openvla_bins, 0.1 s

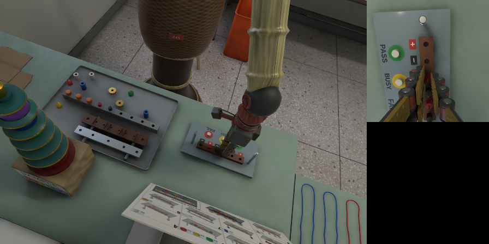R 142 91 782, -13 52 85, -33 78 -53, 9. Base. Camera 743, 13 -52 -84

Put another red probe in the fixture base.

128 129 129 128 128 128 0 128 128 128
